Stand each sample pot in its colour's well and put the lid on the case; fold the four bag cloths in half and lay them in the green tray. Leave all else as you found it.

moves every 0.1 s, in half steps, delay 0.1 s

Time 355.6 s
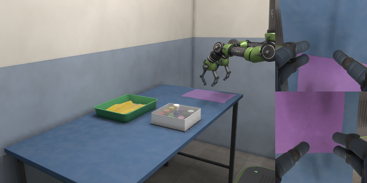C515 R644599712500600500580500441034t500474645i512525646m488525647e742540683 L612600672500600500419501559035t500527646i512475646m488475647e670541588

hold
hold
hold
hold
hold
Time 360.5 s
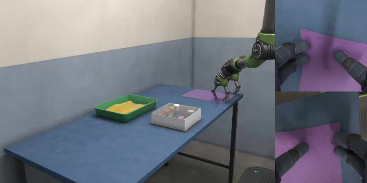C515 R668630728501600499573499431036t500473645i512526646m488526647e748539675 L637630689501600500417501556037t500528646i512474646m488474647e665541601

hold
L500504500
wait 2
R499504498 L502504499
R499506498 L502506499
R500510500 L502508499
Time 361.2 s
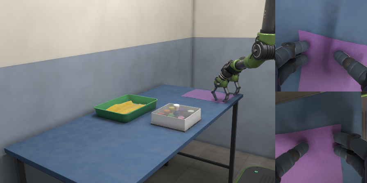C515 R668632728500600499573499431036t500473645i512526646m488526647e747539676 L637632689501600500417501556037t500528646i512474646m488474647e665541602

R500510500 L500510500
R502510499 L500510500
R502510499 L500510500
hold
R500510500i500500501 Li500500501
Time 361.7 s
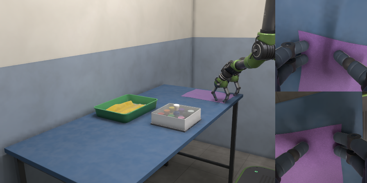C515 R668632728501600499573499432037t500473645i512526646m488526646e747539676 L637632689501600499418501557037t500527645i512474646m488474646e664541602

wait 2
Rt500504501i500496501m500496501 Lt500495500i500505500m500505500
Rt500504500
R502508499t500505500i500495500 L500508500
Rt500506500i500494500m500494500 Lt500494500i500505500m500505500
Rt500505500m500494500 L500508500t500494500i500505500m500505500
R498508501t500505500i500495500 Lt500494500m500506500
Rt500506500i500499500m500499500 Lt500494500i500506500
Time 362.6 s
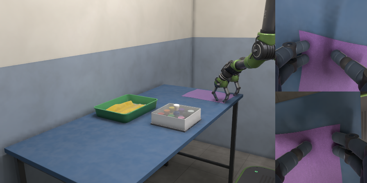C515 R669632727501600499573499432028t500478646i512524647m488524647e747539676 L637632689501600499418501557030t500522646i512475647m488475647e664541602

Rt500506500 L498508501t500494499m500502499
R498508504t500506500 Lt500493499i500502499
Rt500506500 Lt500494499
Rt500506500 L498506501t500495500
Rt500507499 Lt500495500i500501500m500500501
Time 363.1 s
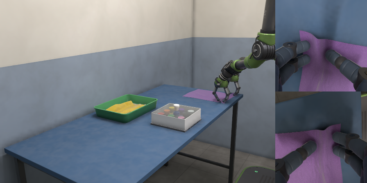C515 R668632727501600499573499432023t500485646i512525647m488525647e747539676 L637632689501600499418501557022t500515645i512475647m488476646e664541602

Rt500508499 L500506500t500495500i500501500
R502508499t500508499 L500508500t500494500
Rt500506500 Lt500494500m500501500
Rt500506500i500499500 Lt500494500
R500508500t500505498i500495499m500495499 Lt500494499
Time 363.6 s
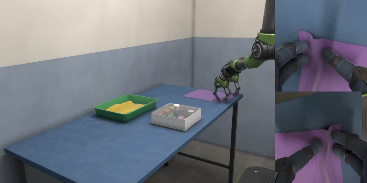C515 R668632728501600499573499431013t500495646i512525647m488525647e747539676 L637632689501600500418501557016t500508646i512475647m488475647e664541602

Rt500513492i500487496m500487496
Rt500520487i500480494m500479494 L502510496t500490495i500508498m500509498
Rt500518487i500481493m500480493 Lt500482490i500515496m500516495
R500506503t500515490i500485495 Lt500479486i500519494m500521493
Lt500484490i500516495
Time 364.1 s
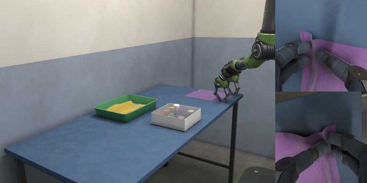C515 R668633727500600499573499431000t500503641i512517645m488518645e747539676 L637632689501600500418501557000t500497642i512481645m488480645e664541602

R500508503
L499508498
Rm500484495
hold
hold
hold
hold
hold
L499510498
hold
L497508500
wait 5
R498496501 L497496500
R497484502503500500500 L497484500501500502500
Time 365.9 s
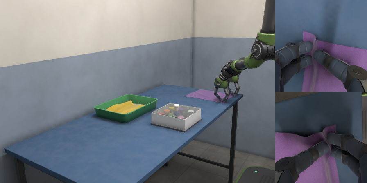C515 R668633727501600499573499431000t500503641i512517645m488518645e747539676 L637632689501600499417501556000t500497642i512480645m488482645e664541603

R497470502 L496470501
R497462502504500502500 L496462501502500503500
R497460502 L494460502i500516494m500516495
R494460505504500502500 L492462503502500503500
R490462507502500503500 L491462504502500503500
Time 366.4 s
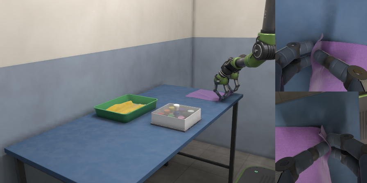C515 R667625728500600501573501431000t500503641i512516645m488517645e750539675 L636625690500600501417499556000t500497642i512481645m488482645e665541599

R489462505502500503500 L488462504502500503500t500484490
R489462505502500503500 L488462504504500505500m500516494
R491462504502500503500 L488464504
R492466506502500503500 L491468504501500504500
R494474505 L492474503
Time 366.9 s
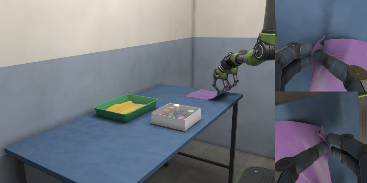C515 R665617729497600503573504432000t500503641i512516645m488517645e751538674 L633617691497600503417496556000t500497642i512482645m488482646e665541598

R495484504 L496484501501500502500
L497492500501500502500
hold
hold
hold
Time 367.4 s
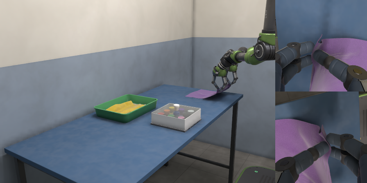C515 R664613730496600503573505431000t500503641i512516645m488517645e751538674 L632613692496600503417495556000t500497642i512482645m488482646e665541597

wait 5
R494488505504500502500 L492488503501500502500
R484472509505498504500 L483472507502500503500
R475452513506498505500 L475454513505500506500
R469442518506500508500 L469442515506500508500t500484490
R464434519506500508500 L466434518506500508500
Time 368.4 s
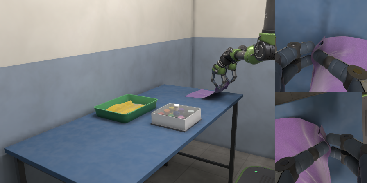C515 R661608732494600506573509432000t500503641i512516645m488517645e750538675 L629608693493600505417492556000t500497642i512482645m488482646e665541597

R463432520506500508500 L464432519506500508500
R463430520506498508500 L464432519506500508500
R463430520507498510500 L464432519507500510500
R464432519509498509500 L463432517507498510500
R463432517509500509500 L465432516507498510500
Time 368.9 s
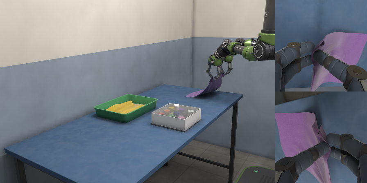C515 R652592736487599510572517433000t500503641i512516645m488517645e747539677 L621592698487599510418484555000t500497642i512482645m488482646e665541599

R462430516509500509500 L463430514507498510500
R461430514507498510500 L464430512507500510500
R461430511506498508500 L464430509507500510500
R463430510506498508500 L465430506507500510500
R463430507507498510500 L464430504507498510500
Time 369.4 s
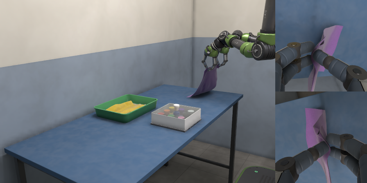C515 R643577739481597516572525435000t500503641i512516645m488517645e742540680 L613577701480597515419475553000t500497642i512482645m488482646e664541602

R463430507507498510500 L464430504507498510500
R464432504507498510500 L465430503507498510500
R462430503507498510500 L464432499507498510500
R465432496507498510500 L467432492506498508500
R465432489507496510500 L467432485506498508500
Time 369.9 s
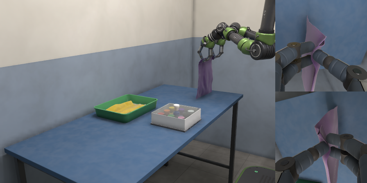C515 R636563741474595520571533437000t500503641i512516645m488517645e737541683 L606562702474595520420468551000t500497642i512482645m488482646e663541604

R466432480508496507500 L469432478507498510500
R467432475508496507500 L469434471507500510500
R469436468506498508500 L473438463504500509500
R473444460505498506500 L474444457503500508500
R479454454 L480454453
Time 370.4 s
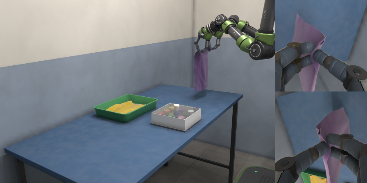C515 R627546736468591525570541441000t500503641i512516645m488517645e730541686 L598546696468591524422460549000t500497642i512482645m488482646e662541604

R485464452502498503500 L485464449502498503500
R490474455 L491474454
R494482462 L494482462
R498490477
hold
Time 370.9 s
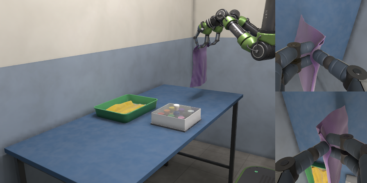C515 R624539727465590526569543442000t500503641i512516645m488517645e728541686 L595539688466591525423458547000t500497642i512482645m488482646e663541601

L500502497
hold
hold
hold
hold
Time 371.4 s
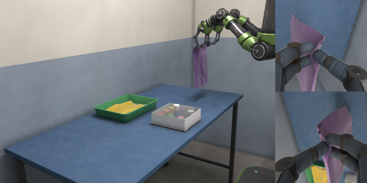C515 R624538726466590526569543442000t500503641i512516645m488517645e727541687 L595539687466591525423458547000t500497642i512482645m488482646e664541600

hold
hold
hold
hold
hold
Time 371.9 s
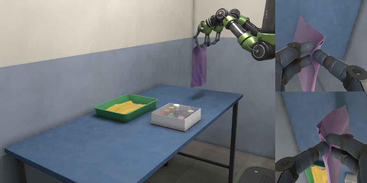C515 R624538726466590526570543442000t500503641i512516645m488517645e727541687 L595539687466591525423458547000t500497642i512482645m488482646e664541600

hold
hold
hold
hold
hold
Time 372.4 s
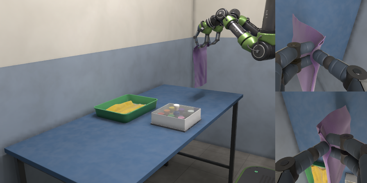C515 R624538726466590526570543442000t500503641i512516645m488517645e727541687 L595539687466591525423458547000t500497642i512482645m488482646e664541600

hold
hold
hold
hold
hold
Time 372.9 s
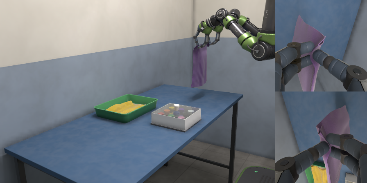C515 R624538726466590526570543442000t500503641i512516645m488517645e727541687 L595539687466591525423458547000t500497642i512482645m488482646e664541600

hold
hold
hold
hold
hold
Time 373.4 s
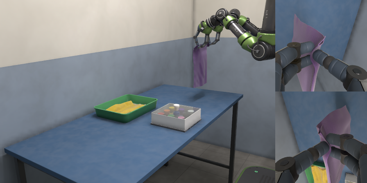C515 R624538726466590526570543442000t500503641i512516645m488517645e727541687 L595539687466591525423458547000t500497642i512482645m488482646e664541600

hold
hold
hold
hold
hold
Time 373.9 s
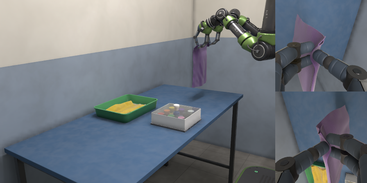C515 R624538726466590526570543442000t500503641i512516645m488517645e727541687 L595539687466591525423458547000t500497642i512482645m488482646e664541600

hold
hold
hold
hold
B501501500
B503506500
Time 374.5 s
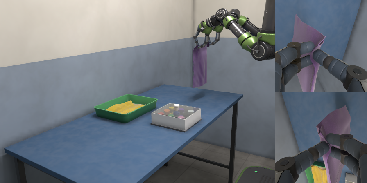C515 R624538726466590526570543442000t500503641i512516645m488517645e727541687 L595539687466591525423458547000t500497642i512482645m488482646e664541600

R502502499 B505513500
B508521500
L495502494 B512528500
B515535500
B517541500
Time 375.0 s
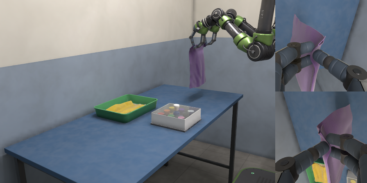C515 R614538720465590526569543442000t500503641i512516645m488517645e719541682 L585538681465590525423458547000t500497642i512482645m488482646e655541595

B519546500
B521550500
B523555500
B524559500
B525561500
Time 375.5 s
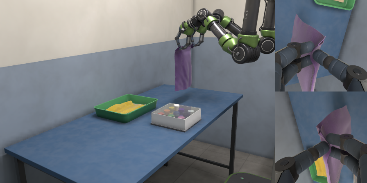C515 R586538703465590526569543442000t500503641i512516645m488517645e689541663 L557538664466591525423458547000t500497642i512482645m488482646e625541577

B526563500
B527564500
B527565500
B527564500
B526562500
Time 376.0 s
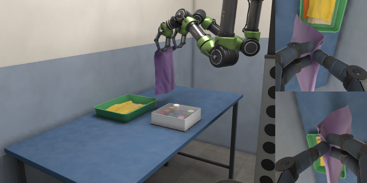C515 R552539683466590526570543442000t500503641i512516645m488517645e656541643 L523539643466591525423458547000t500497642i512482645m488482646e592541557

B525560500
B523557500
B522553500
B520548500
B518543500
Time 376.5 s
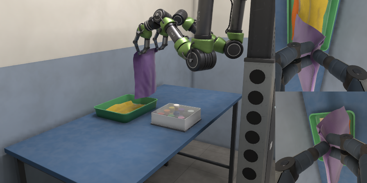C515 R524539666466590526570543442000t500503641i512516645m488517645e628541626 L495539626466591525423458547000t500497642i512482645m488482646e564541540

B516537500
B513530500
B510524500
B507517500
B504510499
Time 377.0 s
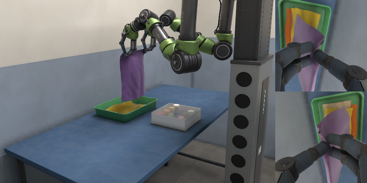C515 R509539657466590526570543442000t500503641i512516645m488517645e613541618 L480539617466591525423458547000t500497642i512482645m488482646e549541531

hold
hold
hold
hold
hold
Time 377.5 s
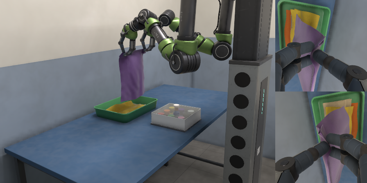C515 R509539657466590526569543442000t500503641i512516645m488517645e612541617 L480538618466591525423458548000t500497642i512482645m488482646e548541531

hold
hold
hold
hold
hold
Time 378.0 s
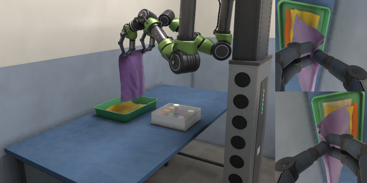C515 R509538657466590526569543442000t500503641i512516645m488517645e612541617 L480539617466591525423458548000t500497642i512482645m488482646e548541531

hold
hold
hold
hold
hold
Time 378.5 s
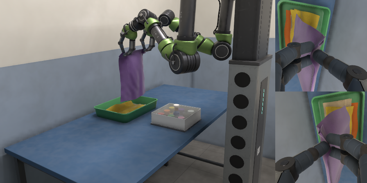C515 R509539657466590526569543442000t500503641i512516645m488517645e612541617 L480539617466591525423458548000t500497642i512482645m488482646e548541531

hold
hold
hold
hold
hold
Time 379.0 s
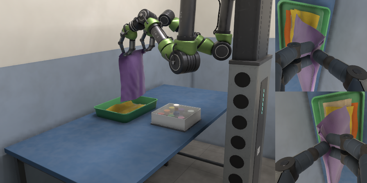C515 R509539657466590526569543442000t500503641i512516645m488517645e612541617 L480539617466591525423458548000t500497642i512482645m488482646e548541531

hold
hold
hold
R503516498 L503516498
R505530496 L505530496
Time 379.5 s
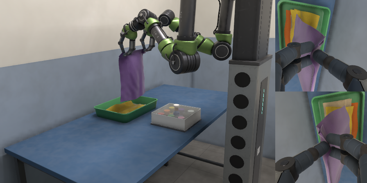C515 R509539657466590526569543442000t500503641i512516645m488517645e613541617 L480539617466591525423458548000t500497642i512482645m488482646e549541531

R506542495 L506542495
R506546495 L506546495
R506548495 L506548495
R505548496497500500500 L506548495
R505548496 L505548496
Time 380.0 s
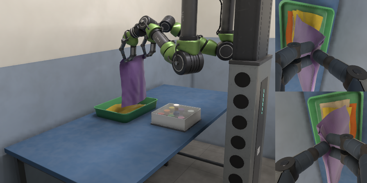C515 R510549656466591525570542442000t500503641i512516645m488517645e618541616 L481549617466591525423458548000t500497642i512482645m488482646e551541525

R503548498 L502548496
R498546501 L497546500
R492542506 L492540506
R482534513 L484534512499500498500
R476526518499500498500 L476526518
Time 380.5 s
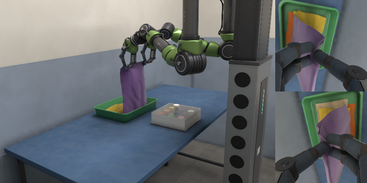C515 R509557656466591525570542442000t500503641i512516645m488516645e621541615 L480557617466591525423458548000t500497642i512482645m488482646e553541523

R469518522498500497500 L468520524498500497500
R466516525t500515491 L463516524
R465516526498500497500 L463516524498500497500
R465516526 L466516525
R466518525499500498500i500486495 L466518525499500498500
